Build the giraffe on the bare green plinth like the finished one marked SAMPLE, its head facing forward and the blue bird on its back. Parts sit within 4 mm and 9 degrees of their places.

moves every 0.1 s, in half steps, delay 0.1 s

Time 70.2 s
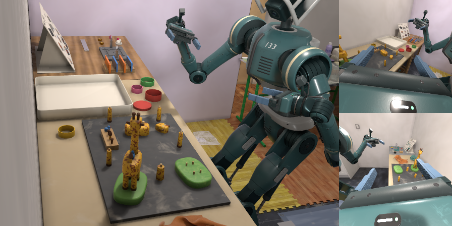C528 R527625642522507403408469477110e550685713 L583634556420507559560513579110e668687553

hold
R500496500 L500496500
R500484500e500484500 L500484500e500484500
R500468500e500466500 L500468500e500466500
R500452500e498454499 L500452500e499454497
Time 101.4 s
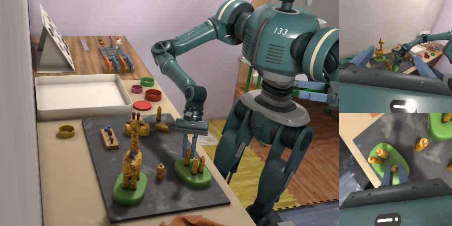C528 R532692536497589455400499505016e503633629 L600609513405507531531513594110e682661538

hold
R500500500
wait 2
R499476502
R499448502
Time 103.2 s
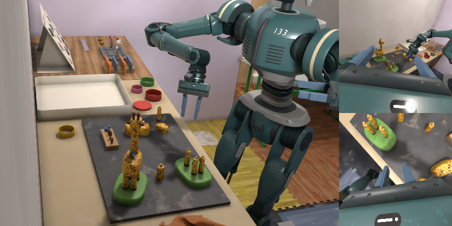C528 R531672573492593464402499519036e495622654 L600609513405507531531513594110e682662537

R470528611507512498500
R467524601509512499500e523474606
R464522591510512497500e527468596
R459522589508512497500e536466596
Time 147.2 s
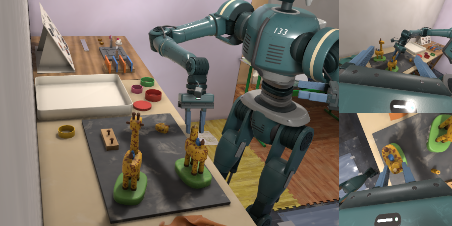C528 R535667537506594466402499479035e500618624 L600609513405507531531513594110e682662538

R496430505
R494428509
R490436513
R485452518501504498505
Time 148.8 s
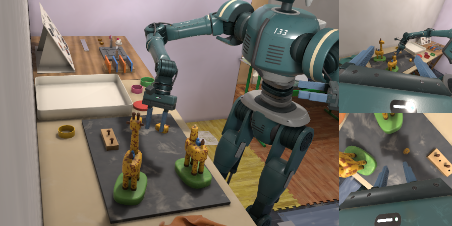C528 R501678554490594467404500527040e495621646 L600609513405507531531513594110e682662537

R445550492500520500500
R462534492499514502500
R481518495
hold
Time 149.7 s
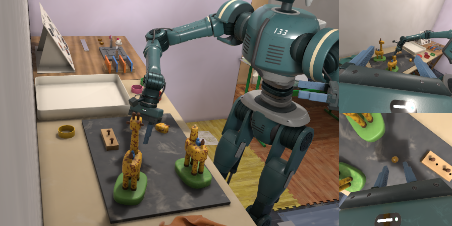C528 R488691552485594469409499542040e497626643 L600609513405507531531513594110e682662537

R492546482
R495540485
R495530492
R498514495
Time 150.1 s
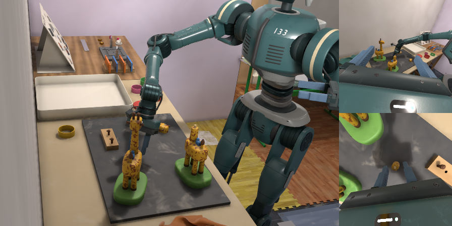C528 R487699548485594469409500542040e499630638 L600609513405507531531513594110e682662537

hold
hold
R500500500500500500460
hold
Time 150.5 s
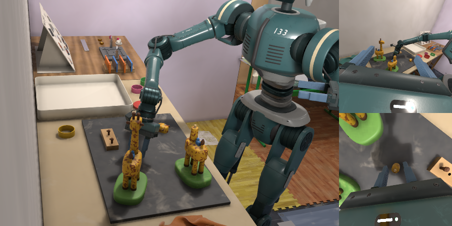C528 R487702547485594469409499542040e500631637 L600609513405507531531513594110e682662537

hold
hold
hold
hold
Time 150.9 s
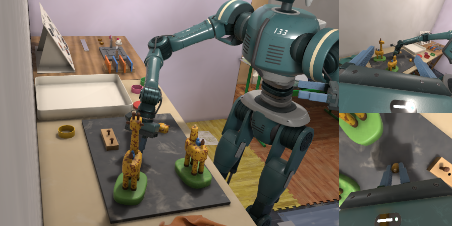C528 R487702547485594469409499542019e500631637 L600609513405507531531513594110e682662537

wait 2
R500478500
R503452499
R507426498
R513414499501502498500
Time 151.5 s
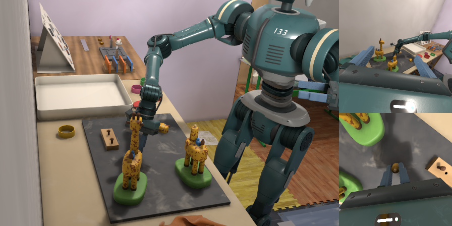C528 R487697547485594469409499542019e499629637 L600609513405507531531513594110e682662537

R523410496
R531414497500498500500e488458504
R543422495500492500500
R554426493500484500500
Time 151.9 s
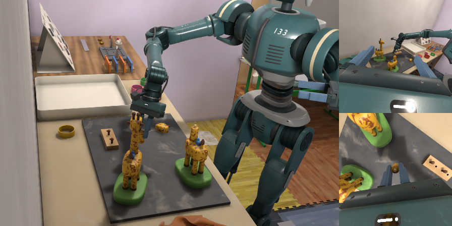C528 R490681547485594469409500542019e496621639 L600609513405507531531513594110e682662537

R566434491501480498500
R572438492501478498500
R583444492501478498500
R590446490500478500500
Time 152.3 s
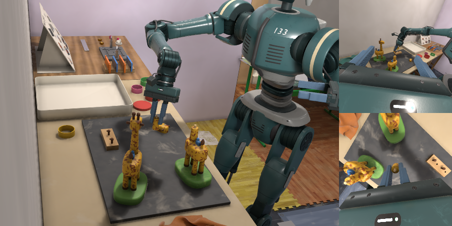C528 R504665545490594467405500530019e495615637 L600609513405507531531513594110e682662538

R592450491500480500500
R590452490500480500500
R578462492501480498500
R565474493501480498500
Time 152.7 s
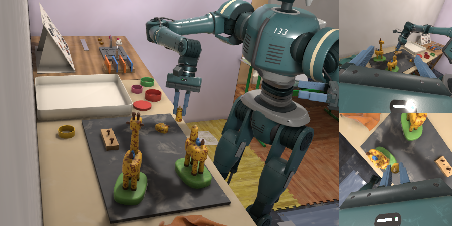C528 R523654544495594466401500515019e496611631 L600609513405507531531513594110e682662538

R549490496
R538500496500494500500
R520504497
hold
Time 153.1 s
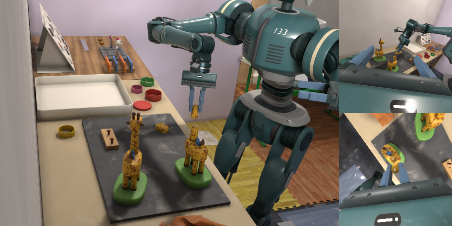C528 R534651543498594466400500506019e497610626 L600609513405507531531513594110e682662538

hold
R499504487497500501500
R498506473499500504500
R498510471
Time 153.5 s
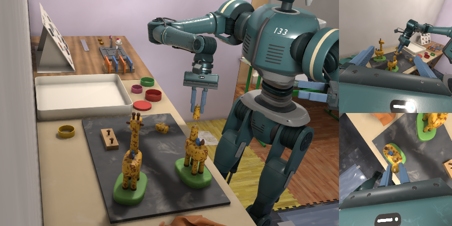C528 R535651542498594466400500505019e498610625 L600609513405507531531513594110e682662538

R497510480499500502500
R497510490
R499510497
R503510499
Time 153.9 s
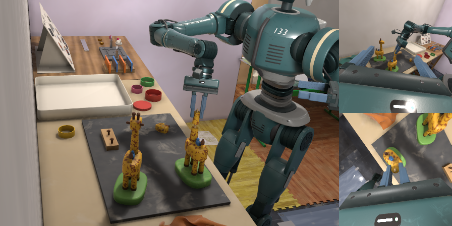C528 R534654537497594465400498505019e499611622 L600609513405507531531513594110e682662538

R502512501
R500512500
R499514502
R500512500
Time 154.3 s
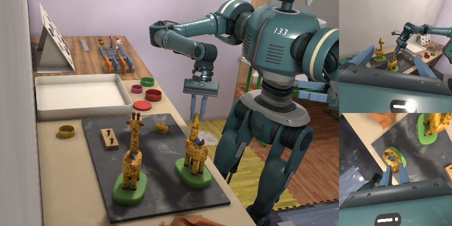C528 R535656537497594465400498505019e499612622 L600609513405507531531513594110e682662538

R500512500
hold
hold
hold
R500506500500500500514
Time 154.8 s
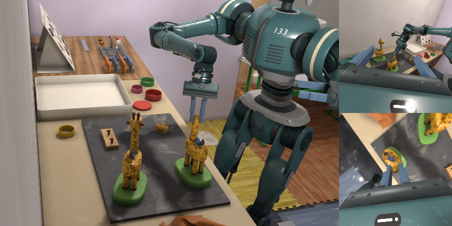C528 R535657537497594465400498505019e500613622 L600609513405507531531513594110e682662538

hold
hold
hold
R500500500
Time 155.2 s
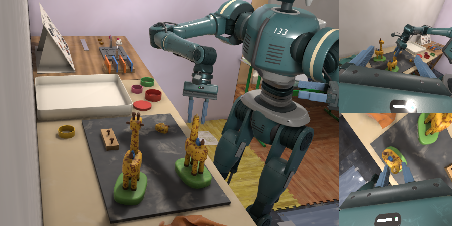C528 R535658537497594465400498505033e500613622 L600609513405507531531513594110e682662538

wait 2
R499476502
R500450504
R500436511
R500442522
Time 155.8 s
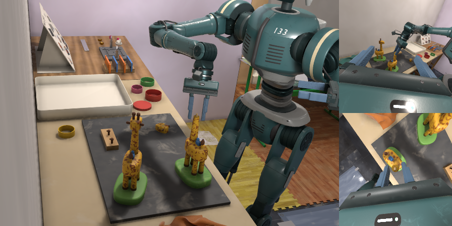C528 R535653538497594465400498505033e499611622 L600609513405507531531513594110e682662538

R500462539502490501500
R501488552504478500521
R500518566504470500500
R499542579504468500500
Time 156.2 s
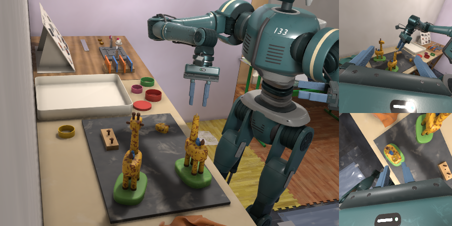C528 R535645544498594465400498500033e497607627 L600609513405507531531513594110e682662538

R497560589504466500500
R494570592506466500500e487524594
R484576595506466500500
R474578595506466500500
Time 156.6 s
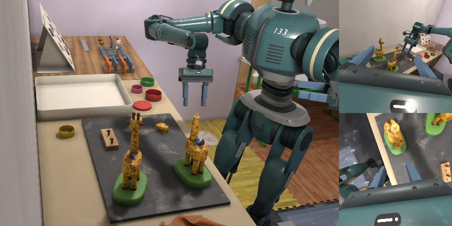C528 R534656563507595469403498474054e493612645 L600609513405507531531513594110e682662537

R466572588504466500500
R462570580506466502500
R460564570506468502500
R455564566506466502500
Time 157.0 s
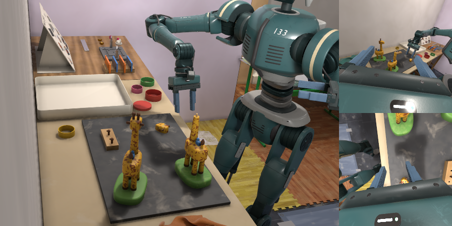C528 R527672581513596475413499451054e495617666 L600609513405507531531513594110e682662537

R450564567506466502500
R446564567506466502500
R442562565503468503500
R441562563503468503500
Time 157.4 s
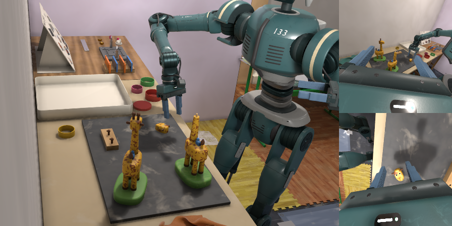C528 R519683593517597481425500434054e498618678 L600609513405507531531513594110e682662537

R452550550504474501500e508494523
R467534534504482501500
R483518517
hold
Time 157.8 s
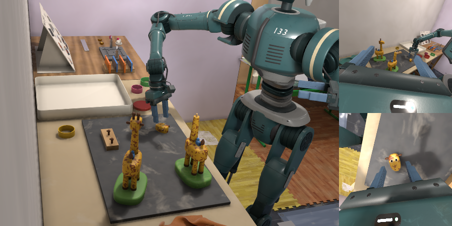C528 R508695605519597486440500420054e500617684 L600609513405507531531513594110e682662538

hold
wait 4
R501498498
hold
hold
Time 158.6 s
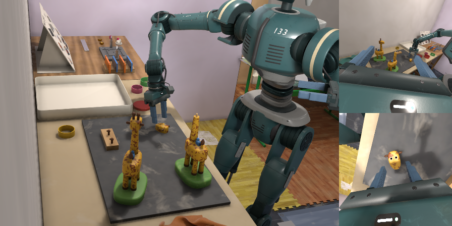C528 R507696606519597487441501419054e500617684 L600609513405507531531513594110e682662538

hold
R505514498500498500500
R510528495
R510536495500498500500
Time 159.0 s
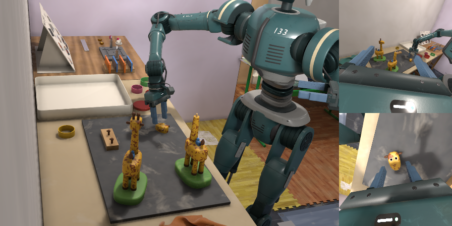C528 R507698605519597487442501418054e500618683 L600609513405507531531513594110e682662537

R506532496
R505528498
R505522498
R503512497
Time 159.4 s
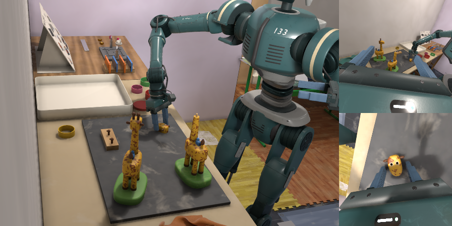C528 R509704605519597488442501418054e500621681 L600609513405507531531513594110e682662537

hold
hold
R499500502500500500460
R499500502500500500460
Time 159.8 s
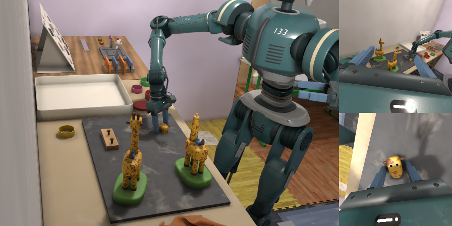C528 R509705604519597487442500418053e500622680 L600609513405507531531513594110e682662537

R500500500500500500460
R500500500500500500460
hold
hold
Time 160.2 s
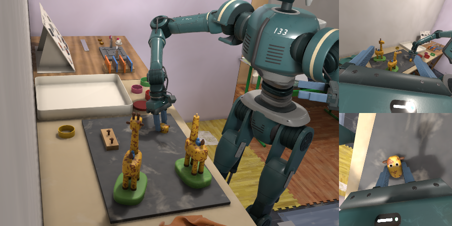C528 R509705604519597487442500418033e500622681 L600609513405507531531513594110e682662537

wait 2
R501478496
R504454491
R510436469500506500500
R517430446500514500500
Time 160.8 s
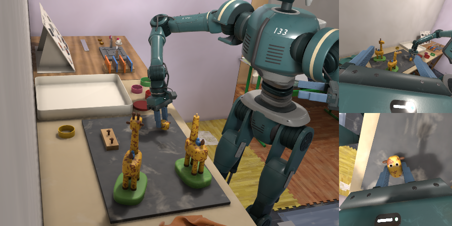C528 R510699603518597487442500418033e500620681 L600609513405507531531513594110e682662538

R525428430500518500500
R527426425498518499500
R527428425498518499500
R525428424500518500500e481482433
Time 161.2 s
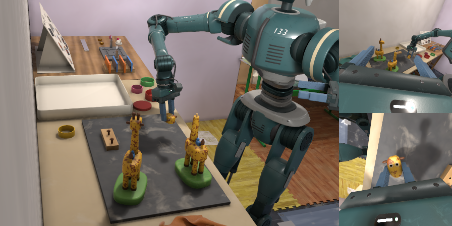C528 R515684589517597485433500426033e497618673 L600609513405507531531513594110e682662538

R526428422500518500500
R528428423500518500500
R527430425498518499500
R527428425498518499500
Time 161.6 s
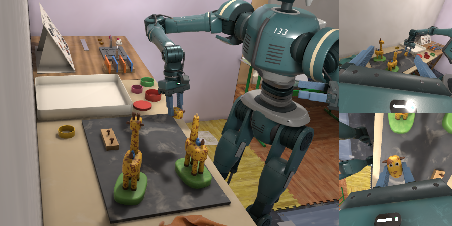C528 R520669573515597483423500436033e493615658 L600609513405507531531513594110e682662538

R527428425500520500500
R527428425500518500500
R527430427497518501500
R524434432497516501500
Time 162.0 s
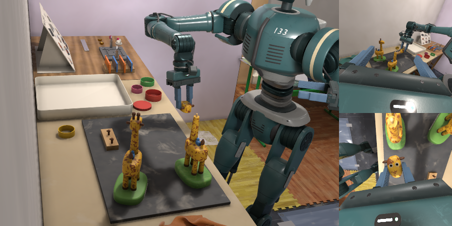C528 R526654558512597481415500447033e493609640 L600609513405507531531513594110e682662538

R519448447500514500500
R514464465500508500500
R507482483500504500500
hold
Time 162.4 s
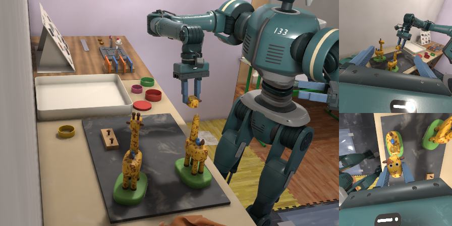C528 R530645548510598480411500454033e496604628 L600609513405507531531513594110e682662538

hold
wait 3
R498502499
hold
hold
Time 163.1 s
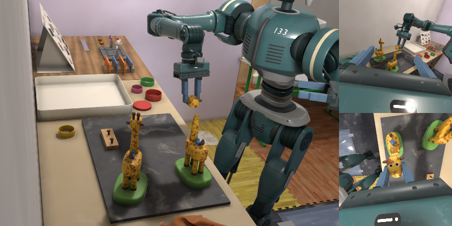C528 R530645548510597480411500454033e496603628 L600609513405507531531513594110e682662538

hold
R511502483
R519504467
R521508463
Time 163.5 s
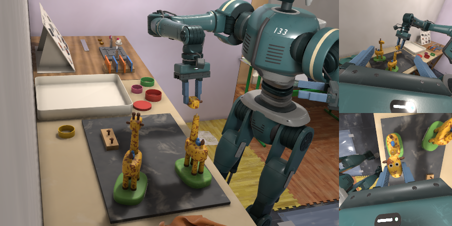C528 R531645546510597480411500454033e497604626 L600609514405507531531513594110e682662538

R514510471498500499500
R508510484
R502510494
R500510500
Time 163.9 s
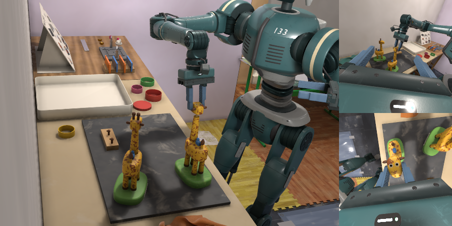C528 R533647541510597480411500454033e499604621 L600609513405507531531513594110e682662538

R499512502
R500512500
R500512500
R500512500
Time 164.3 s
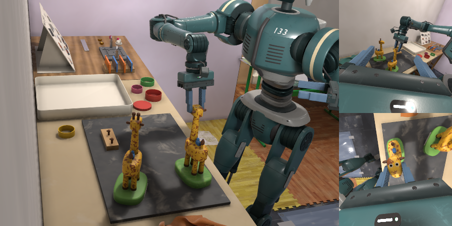C528 R533649540511597479411500454033e499606621 L600609513405507531531513594110e682662538

R500512500
hold
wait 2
R499506502502500501515
hold
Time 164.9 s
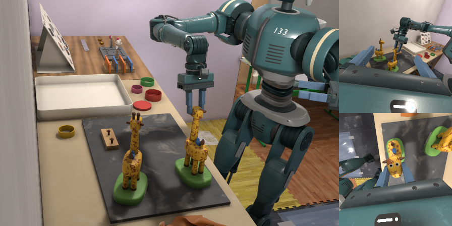C528 R534650540511597479411500454033e499606621 L600609513405507531531513594110e682662538

R500506500
hold
hold
hold
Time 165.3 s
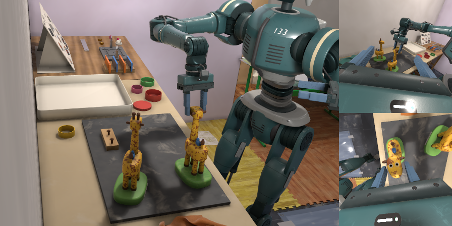C528 R533651540510597480411500454048e499607621 L600609513405507531531513594110e682662538

R500476500
R497454501
R492440505
R483442511500502500500
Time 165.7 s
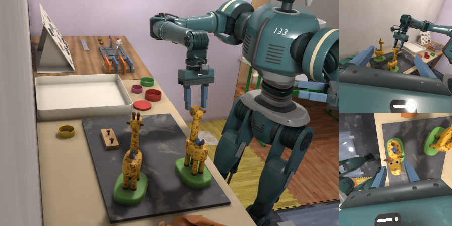C528 R533645541510597480411500454048e499604621 L600609513405507531531513594110e682662538

R470456516498510499500
R462482521499520497475
R448510529497530497500
R439532536496534499500
